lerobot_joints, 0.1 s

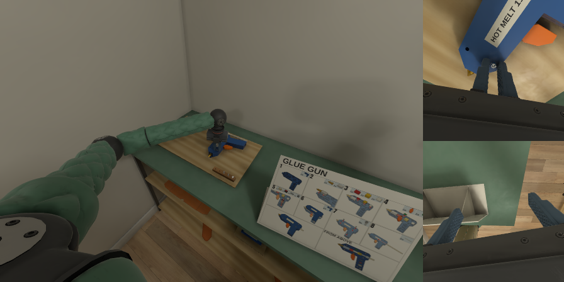R joints 101 81 -89 110 -84 100 -150, 645 -560 1167, 0 0 -100, 0 -100 0, 110. L joints 56 43 -64 100 66 -95 59, 777 224 856, 0 0 -100, 15 -99 0, 15. Torso joints 712. Base. Head 20 40. Camera 142 26 1480, 71 26 -65, 34 -94 0
{"right_j1.pos": 101.4, "right_j2.pos": 80.8, "right_j3.pos": -89.3, "right_j4.pos": 110.2, "right_j5.pos": -84.3, "right_j6.pos": 100.3, "right_j7.pos": -150.1, "right_grip.pos": 100, "left_j1.pos": 55.9, "left_j2.pos": 43.2, "left_j3.pos": -64.1, "left_j4.pos": 100.2, "left_j5.pos": 66.3, "left_j6.pos": -94.7, "left_j7.pos": 59.0, "left_grip.pos": 14, "t1.pos": 711.6, "forward.pos": 0.0, "left.pos": 0.0, "turn_left.pos": 0.0, "pan.pos": 19.9, "tilt.pos": 40.1}

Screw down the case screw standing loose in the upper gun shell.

{"right_j1.pos": 101.4, "right_j2.pos": 80.8, "right_j3.pos": -89.3, "right_j4.pos": 110.2, "right_j5.pos": -84.3, "right_j6.pos": 100.3, "right_j7.pos": -150.1, "right_grip.pos": 100, "left_j1.pos": 53.1, "left_j2.pos": 42.1, "left_j3.pos": -60.1, "left_j4.pos": 100.3, "left_j5.pos": 64.2, "left_j6.pos": -97.0, "left_j7.pos": 86.5, "left_grip.pos": 14, "t1.pos": 711.7, "forward.pos": 0.0, "left.pos": 0.0, "turn_left.pos": 0.0, "pan.pos": 19.9, "tilt.pos": 40.1}
